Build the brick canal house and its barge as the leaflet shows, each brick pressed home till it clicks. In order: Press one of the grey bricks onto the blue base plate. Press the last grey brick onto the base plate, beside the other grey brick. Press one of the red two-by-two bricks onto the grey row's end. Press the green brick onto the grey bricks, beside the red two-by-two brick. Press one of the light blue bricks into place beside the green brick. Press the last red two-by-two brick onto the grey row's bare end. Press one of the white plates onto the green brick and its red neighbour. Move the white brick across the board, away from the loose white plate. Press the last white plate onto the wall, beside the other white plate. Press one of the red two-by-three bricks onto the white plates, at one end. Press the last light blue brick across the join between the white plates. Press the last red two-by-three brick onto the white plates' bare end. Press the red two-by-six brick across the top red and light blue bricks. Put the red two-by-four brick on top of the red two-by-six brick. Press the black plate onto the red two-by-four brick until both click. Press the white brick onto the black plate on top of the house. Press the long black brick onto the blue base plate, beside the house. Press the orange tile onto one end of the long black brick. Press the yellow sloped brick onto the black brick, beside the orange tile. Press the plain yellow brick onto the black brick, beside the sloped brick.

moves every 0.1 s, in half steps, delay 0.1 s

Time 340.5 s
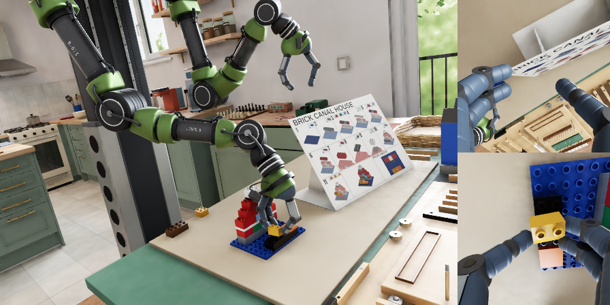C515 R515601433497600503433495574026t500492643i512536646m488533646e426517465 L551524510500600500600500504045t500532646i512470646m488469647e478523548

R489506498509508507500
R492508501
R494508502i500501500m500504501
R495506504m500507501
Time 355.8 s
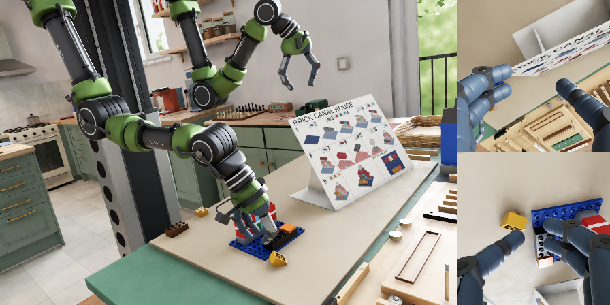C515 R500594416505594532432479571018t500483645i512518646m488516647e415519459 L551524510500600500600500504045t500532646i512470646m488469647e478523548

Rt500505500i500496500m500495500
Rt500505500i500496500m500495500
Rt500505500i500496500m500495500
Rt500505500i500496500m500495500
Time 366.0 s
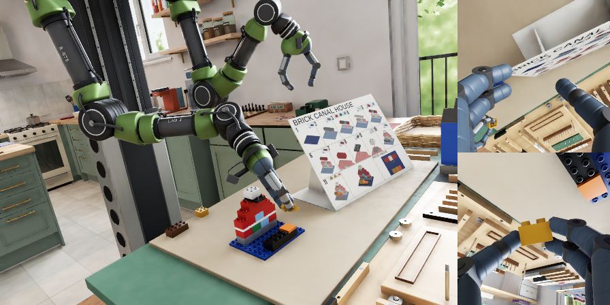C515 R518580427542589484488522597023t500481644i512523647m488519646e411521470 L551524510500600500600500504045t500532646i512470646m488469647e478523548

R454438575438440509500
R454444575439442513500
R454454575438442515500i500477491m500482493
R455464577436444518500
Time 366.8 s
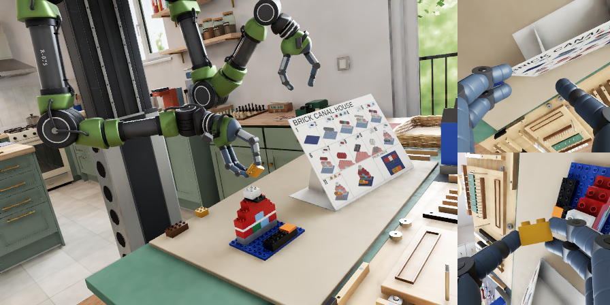C515 R502565453547574451430565530023t500481644i512522647m488519646e380522472 L551524510500600500600500504045t500532646i512470646m488469647e479523547

R454522573437454533500
R454532573436458535500
R454542575437460537500
R454548575435462540500
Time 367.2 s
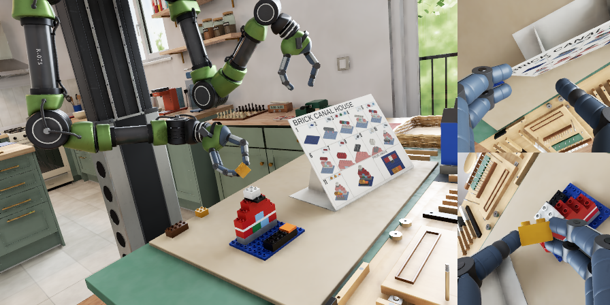C515 R494568465549561438416552485023t500481644i512522647m488519646e375521468 L551524510500600500600500504045t500532646i512470646m488469647e479523547

R454552573436464541500
R456564573439468543500
R460578567442472541500
R471600550458482532500
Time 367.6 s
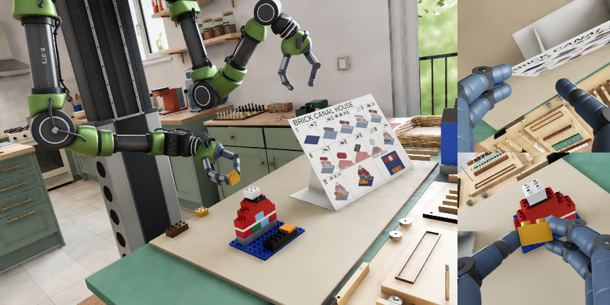C515 R487578478550547427414518452023t500481644i512522647m488519646e378522464 L551524510500600500600500504045t500532646i512470646m488469647e479523547

R480616528475490519500
R491614512
R495596504
R496568501t500520492i500476490
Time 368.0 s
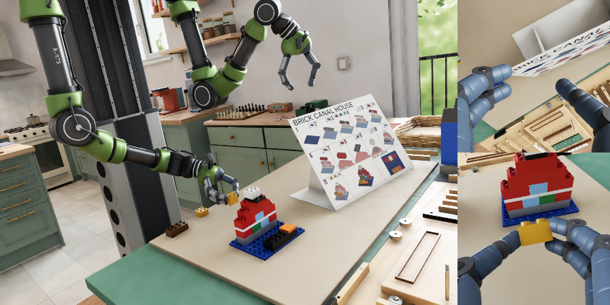C515 R484597483550540423416500446023t500481644i512522647m488519646e388523470 L551524510500600500600500504045t500532646i512470646m488469647e479523547

R496546501
R498528501
R498520501
R497514499
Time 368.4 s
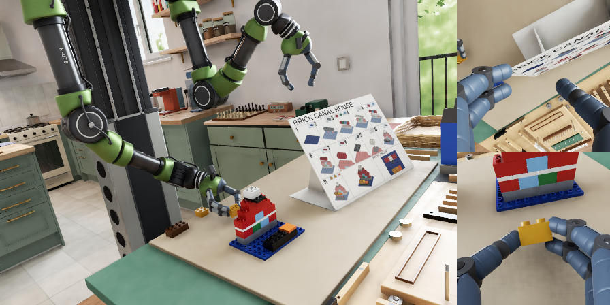C515 R484606483550540423416500446023t500481644i512522647m488519646e394523475 L551524510500600500600500504045t500532646i512470646m488469647e479523547

R498508501
hold
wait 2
Rt500510497i500488496m500491497
Rt500501500i500499500m500499500
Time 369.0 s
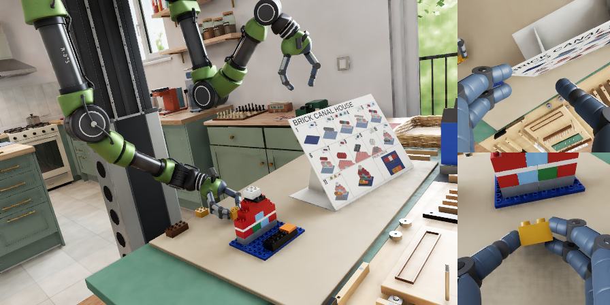C515 R484607483550541423416500446023t500481644i512522647m488519646e395523476 L551524510500600500600500504045t500532646i512470646m488469647e479523547

R498500501t500499500i500501500m500502500
Rt500498500i500503500m500503500
Rt500496500i500503500m500504500
Rt500491500i500507499m500510500
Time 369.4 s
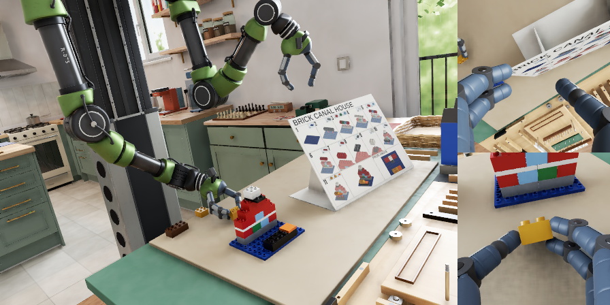C515 R484607483550541423416500446027t500479644i512525647m488520646e395523476 L551524510500600500600500504045t500532646i512470646m488469647e479523547

Rt500489501i500508500m500511500
Ri500506500m500509500
hold
Rt500498500
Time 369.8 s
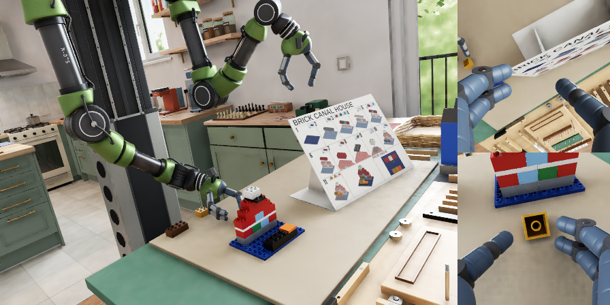C515 R484607483550541423416500446046t500468645i512532647m488530647e395523476 L551524510500600500600500504045t500532646i512470646m488469647e479523547

hold
Rt500499500m500501500
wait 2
R498472501
R498444501503502497500
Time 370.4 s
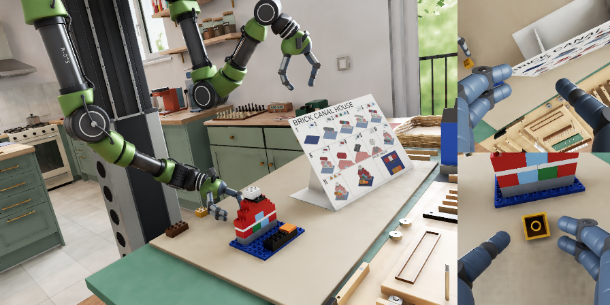C515 R484607483550541423416500446050t500466645i512533647m488533647e395523476 L551524510500600500600500504045t500532646i512470646m488469647e479523547

R502428499515510482500
R506432498530520466500
R511450496541530454500
R514468497547534447500
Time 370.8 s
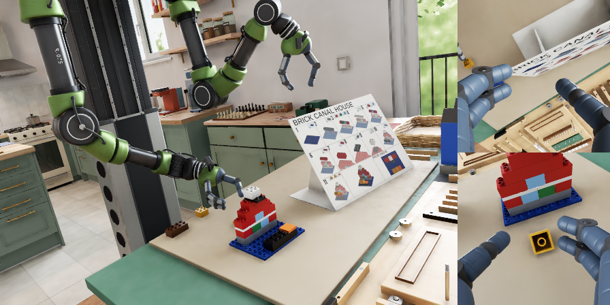C515 R485596483549544425413516453050t500466645i512533647m488533647e390523471 L551524510500600500600500504045t500532646i512470646m488469647e479523547

R516482498549538445500
R516488498548540443500
R515492499547542446500
R515494499547542446500
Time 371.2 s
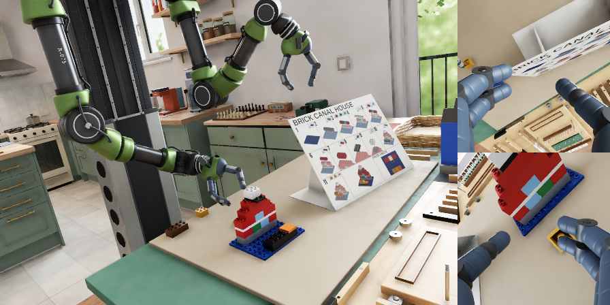C515 R488593482547550428418554484050t500466645i512533647m488533647e393523474 L551524510500600500600500504045t500532646i512470646m488469647e479523547

R514496497547542447500
R514498497547544447500
R514498497548546449500
R515500499548548449500
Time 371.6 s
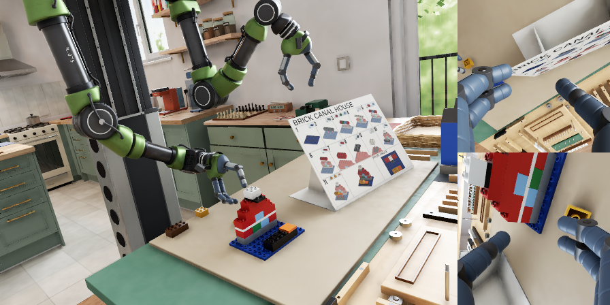C515 R490593481546556431440577522050t500466645i512533647m488533647e400523480 L551524510500600500600500504045t500532646i512470646m488469647e479523547

R514500497547550452500
R514500497545550453500
R512500498545552453500
R512502498545552453500
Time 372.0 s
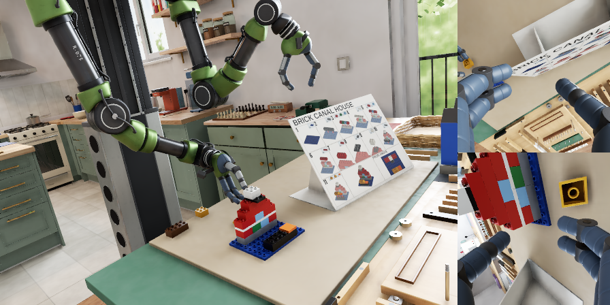C515 R493593481544562435476578558050t500466645i512533647m488533647e408521485 L551524510500600500600500504045t500532646i512470646m488469647e479523547

R509502497545554454500
R509502495544554455500
R507500495544554457500
R508500497544556457500
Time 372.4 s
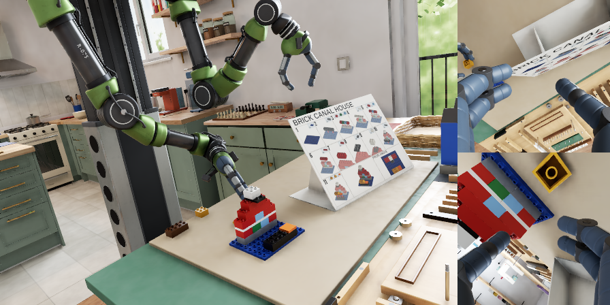C515 R495594480541567439518560578050t500466645i512533647m488533647e414520489 L551524510500600500600500504045t500532646i512470646m488469647e479523547

R505502496542558458500
R503502497542560458500
R503502497541560460500
R503500497541560460500
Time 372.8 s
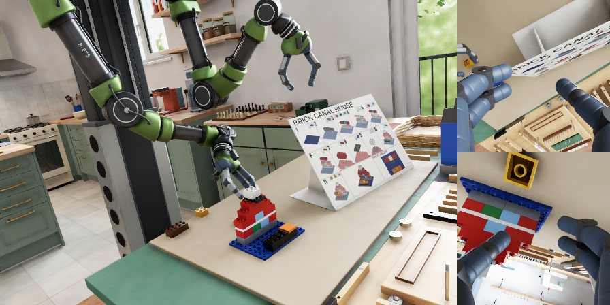C515 R496594480539573443558529576050t500466645i512533647m488533647e418519488 L551524510500600500600500504045t500532646i512470646m488469647e479523547

R501500496540562463500
R498500494540562463500
R498502494540562463500
R498502494541564465500
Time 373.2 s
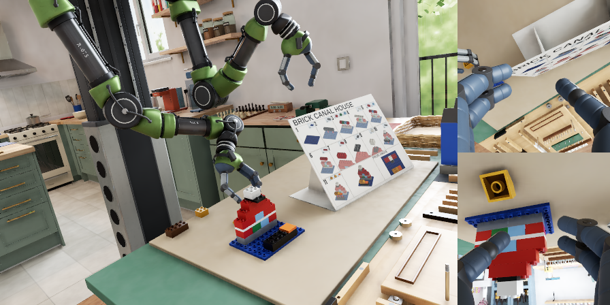C515 R497595479536577448586495552050t500466645i512533647m488533647e418519486 L551524510500600500600500504045t500532646i512470646m488469647e479523547

R496502495539566465500
R494502496537566468500
R494502496537566468500
R494502496536568468500
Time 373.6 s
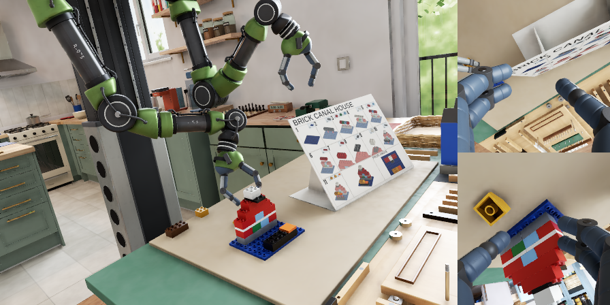C515 R497596479533582453594468511050t500466645i512533647m488533647e416520482 L551524510500600500600500504045t500532646i512470646m488469647e479523547

R492502496536568468500
R492502496534570471500
R490502495534570471500
R492500494535570473500
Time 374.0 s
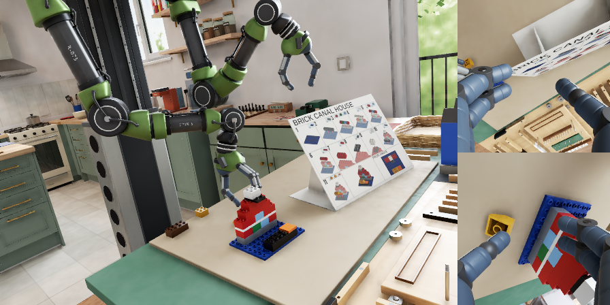C515 R496596478529586458581455464050t500466645i512533647m488533647e412521478 L551524510500600500600500504045t500532646i512470646m488469647e479523547

R490502495533570474500
R490502495533572474500
R487502494532572476500
R487502494530574477500
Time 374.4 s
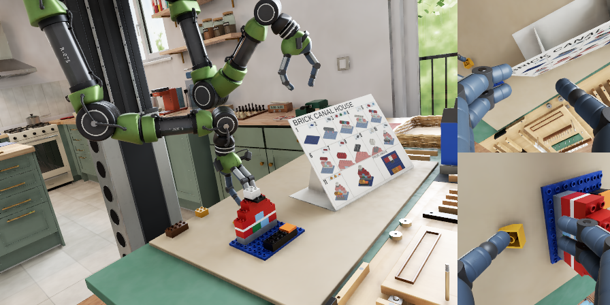C515 R494597477526589464549455425050t500466645i512533647m488533647e405522476 L551524510500600500600500504045t500532646i512470646m488469647e479523547

R488502496531574479500
R486502496529574479500
R485502495529574479500
R485502495527576480500
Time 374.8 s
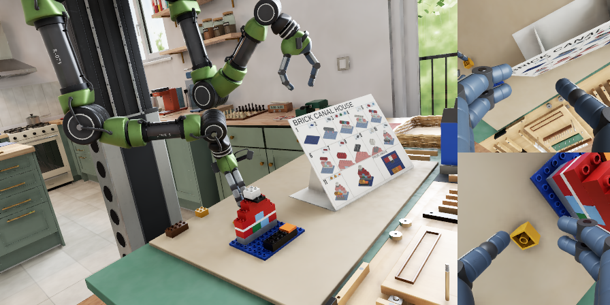C515 R492597477522593469505468406050t500466645i512533647m488533647e397523474 L551524510500600500600500504045t500532646i512470646m488469647e479523547

R485504495528576482500
R486502496526576484500
R488502496526578484500
R488502496525576487500
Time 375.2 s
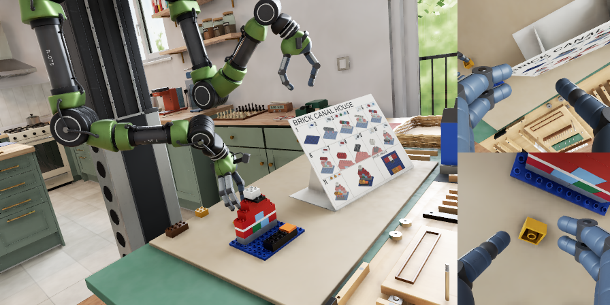C515 R490598476519595475458485410050t500466645i512533647m488533647e389523474 L551524510500600500600500504045t500532646i512470646m488469647e479523547

R489502498521568488500
R490502497516554492500
R494500500509534495500
hold
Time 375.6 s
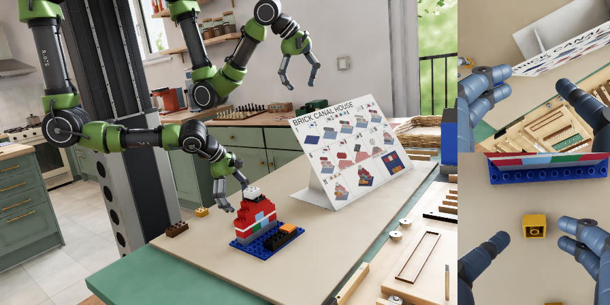C515 R488599475516597481426499433050t500466645i512533647m488533647e383523474 L551524510500600500600500504045t500532646i512470646m488469647e479523547

hold
hold
hold
R496512501500500500500t500502500i500498500m500498500
R496526501503500501500t500510498i500492498m500492499
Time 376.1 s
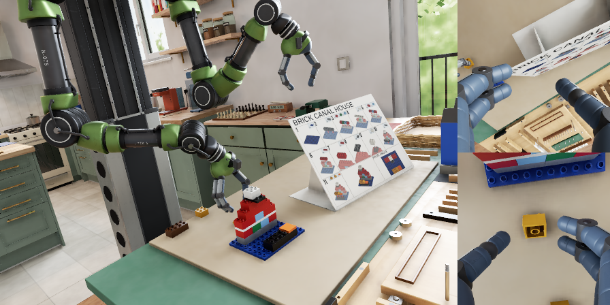C515 R488598475516597481423500436050t500466645i512533647m488533647e382523474 L551524510500600500600500504045t500532646i512470646m488469647e479523547

R496542501503500503500t500504500i500497500m500497500
R498550501503500503500t500512497i500490498m500491498
R498544501t500497501i500502501m500501501
R498532501
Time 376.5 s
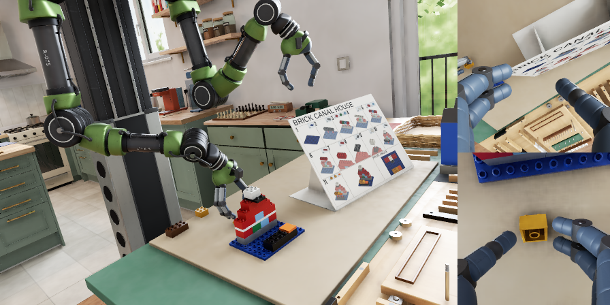C515 R488606475514597482423499436034t500475644i512526646m488526646e385523474 L551524510500600500600500504045t500532646i512470646m488469647e479523547

R498520501m500504501
R498514501i500502500
hold
hold
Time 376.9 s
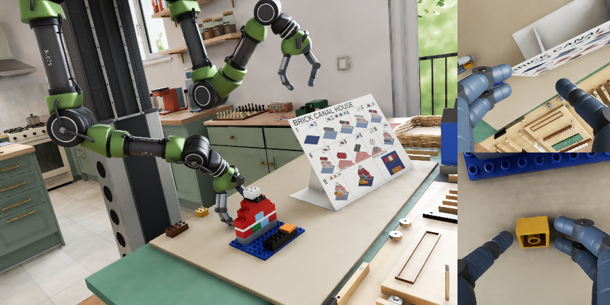C515 R488610475514598483423500436043t500470645i512529647m488529647e386523474 L551524510500600500600500504045t500532646i512470646m488469647e479523547

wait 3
Rt500505500i500495500m500495500
hold
Rt500505500m500495500
Rt500505500i500495500m500495500
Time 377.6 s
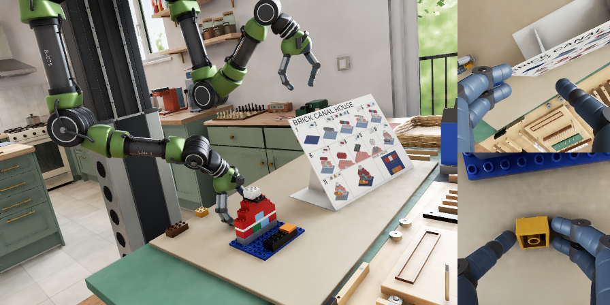C515 R488610475514598483423499436036t500473645i512526646m488526647e387523474 L551524510500600500600500504045t500532646i512470646m488469647e479523547

Rt500505500i500495500m500495500
Rt500505500i500495500m500495500
Rt500499500i500501500m500495500
Rt500502499i500498499m500498499
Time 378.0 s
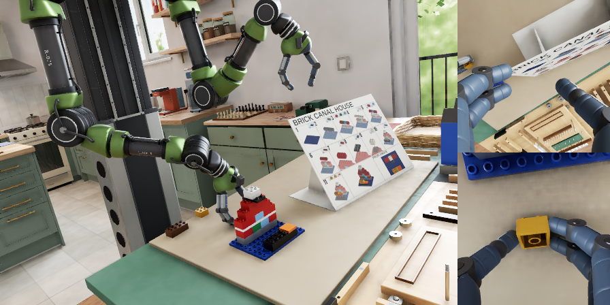C515 R488610475514598483423499436029t500477646i512523647m488524647e387523474 L551524510500600500600500504045t500532646i512470646m488469647e479523547

Rt500507497i500495498m500495498
Rt500512496i500492497m500492497
Ri500491498
Rm500492498
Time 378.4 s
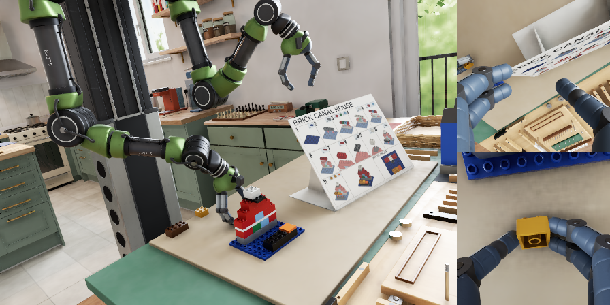C515 R488610475514598483423499436027t500478645i512522646m488523646e387523474 L551524510500600500600500504045t500532646i512470646m488469647e479523547

hold
hold
R498492501502498499500
R497484503503492501500
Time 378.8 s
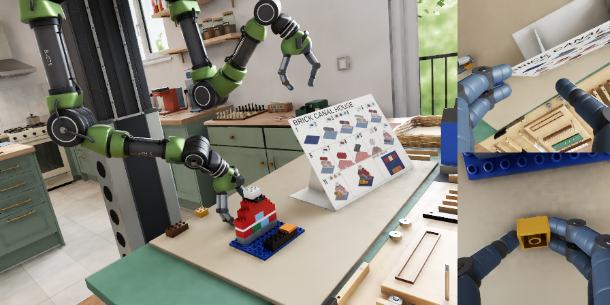C515 R488610475514598483423500436027t500478645i512522646m488523646e387523474 L551524510500600500600500504045t500532646i512470646m488469647e479523547

R497484503501480502500
R496488506501468504500
R496494508501460504500
R496496508503456503500
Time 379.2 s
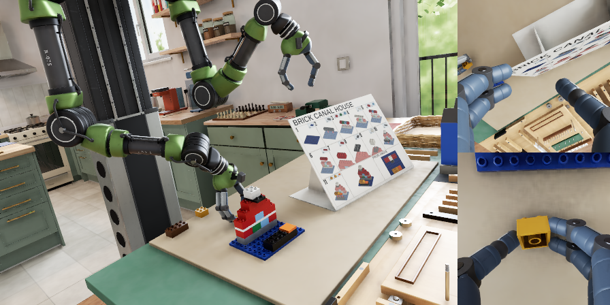C515 R488608476514598486432499426027t500478645i512522646m488523646e386523474 L551524510500600500600500504045t500532646i512470646m488469647e479523547

R496498508503456501500
R496498508503456501500
R496498508503456501500
R496498508503456501500
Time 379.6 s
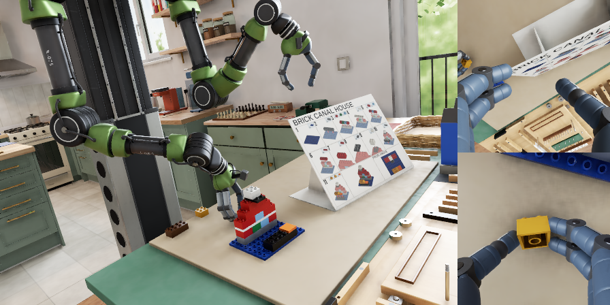C515 R487607477517598491455499411027t500478645i512522646m488523646e389523474 L551524510500600500600500504045t500532646i512470646m488469647e479523547

R494500508501456502500
R494500508501458502500
R494500508500458500500
R496498508501456497500
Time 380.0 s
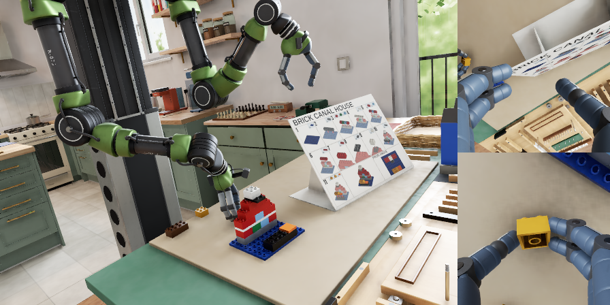C515 R487608479517598496480500402027t500478645i512522646m488523646e392523474 L551524510500600500600500504045t500532646i512470646m488469647e479523547

R494500508501456497500
R494500508501456497500
R496500508501456497500
R496500508499458498500
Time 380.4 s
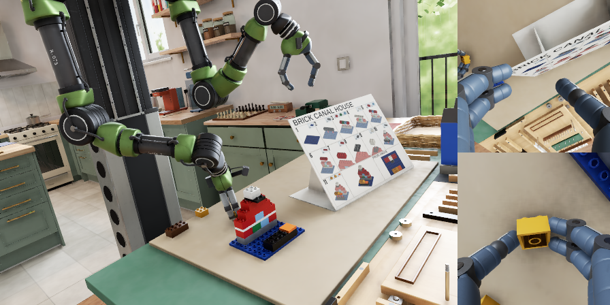C515 R486608480520598502507501400027t500478645i512522646m488523646e396523474 L551524510500600500600500504045t500532646i512470646m488469647e479523547

R496504506499460498500
R496508506499464496500
R496512506501476497500
R497512503
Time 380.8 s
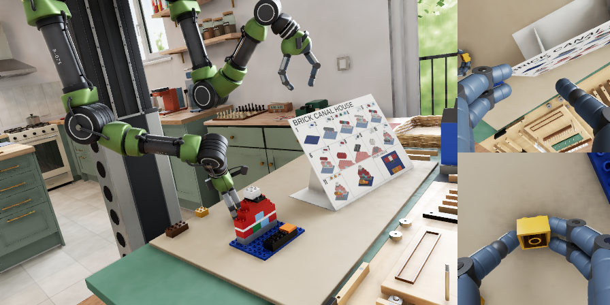C515 R486609481520598506530500405027t500478645i512522646m488523646e400523473 L551524510500600500600500504045t500532646i512470646m488469647e479523547

hold
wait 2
Rt500507498i500493498m500494498
Rt500502499i500498499m500498499
R498500501t500499500i500501500m500501500
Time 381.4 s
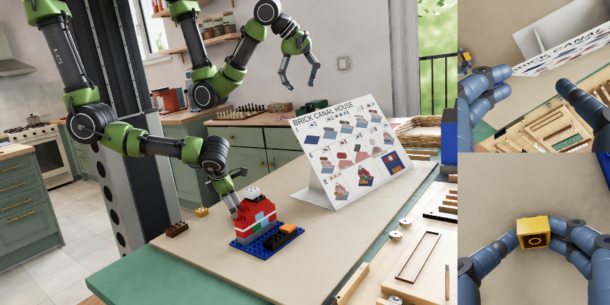C515 R486610482520598507532500405027t500478645i512522646m488523646e401523473 L551524510500600500600500504045t500532646i512470646m488469647e479523547

Rt500498500i500502500m500502500
Rt500497500i500503500m500503500
Rt500496500i500505500m500505500
Rt500494500i500505500m500507500
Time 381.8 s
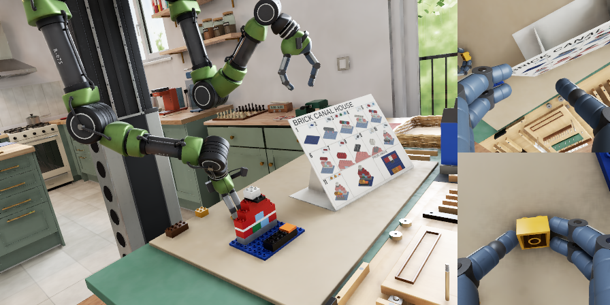C515 R486610482520598507532500405032t500476645i512524647m488524646e401523473 L551524510500600500600500504045t500532646i512470646m488469647e479523547

Ri500504500m500507500
Rt500497501m500506501
hold
Rm500503501
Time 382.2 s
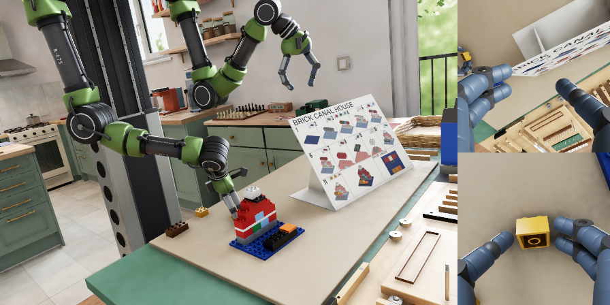C515 R486610482520598507532500405043t500470646i512529647m488530646e401523473 L551524510500600500600500504045t500532646i512470646m488469647e479523547

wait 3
R497500499498500501500
R500500500496498508500
R503498501493498517500
R506498504491498529500
R508498506487498536500m500501500
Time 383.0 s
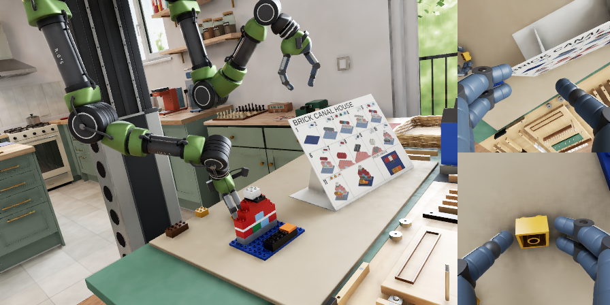C515 R486610482516599505533500406044t500470646i512529647m488531647e403523473 L551524510500600500600500504045t500532646i512470646m488469647e479523547

R510500505485500541500m500498500
R510498505485500543500m500497500
R510498505485500543500
R508498506487500541500
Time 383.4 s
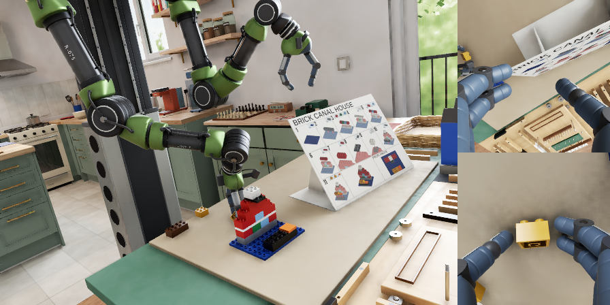C515 R487610482493600497533500406044t500470646i512529647m488531647e418520472 L551524510500600500600500504045t500532646i512470646m488469647e479523547

R508498504487500536500
R505500502489500529500
R503500501494500519500
hold
